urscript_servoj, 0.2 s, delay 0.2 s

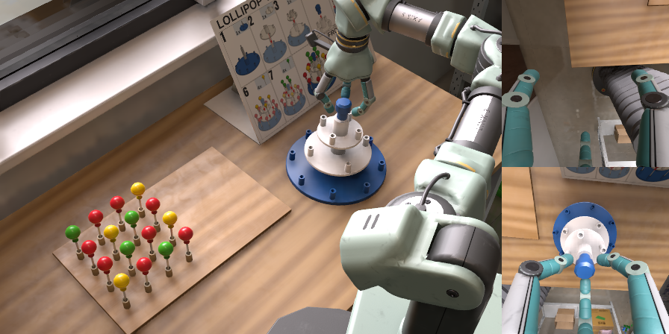R joints 78 107 -79 92 -122 109 -87, 228 -675 948, 0 0 -100, -80 -60 0, 41, tips 0 -29 146, 25 14 146, -25 14 146. L joints 115 41 -90 113 -107 121 -58, 415 180 1103, 0 0 -100, 0 -100 0, 142, tips 0 82 147, 71 -41 147, -71 -41 147. Torso joints 339. Base. Camera 87 348 1887, 21 -64 -74, -95 -31 0
servoj([1.3681, 1.8690, -1.3750, 1.6100, -2.1302, 1.9089, -1.5128]) # right
rq_move(181) # right
set_thumb([0.000, -0.029, 0.146]) # right
set_index([0.025, 0.014, 0.146]) # right
set_middle([-0.025, 0.014, 0.146]) # right
servoj([2.0148, 0.7220, -1.5692, 1.9673, -1.8732, 2.1151, -1.0207]) # left
rq_move(0) # left
set_thumb([0.000, 0.082, 0.147]) # left
set_index([0.071, -0.041, 0.147]) # left
set_middle([-0.071, -0.041, 0.147]) # left
set_torso([0.339])
set_base([0.000, 0.000, 0.0000])

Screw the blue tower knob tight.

servoj([1.2504, 1.8767, -1.3105, 1.6142, -2.0645, 1.8390, -2.4380]) # right
set_index([0.024, 0.014, 0.146]) # right
servoj([2.0134, 0.7224, -1.5691, 1.9683, -1.8737, 2.1140, -1.0197]) # left
set_base([0.000, 0.000, -0.0001])
